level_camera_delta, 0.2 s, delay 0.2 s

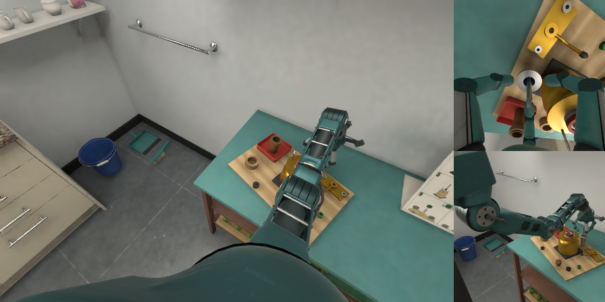R 367 626 469, 0 100 0, -80 0 -60, 58, tips 0 -38 143, 32 19 143, -32 19 143. Base. Camera 738, 0 78 62, 100 0 0

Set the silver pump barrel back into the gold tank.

R500534500500500500493t500504495i495497495m505498495 B500500500
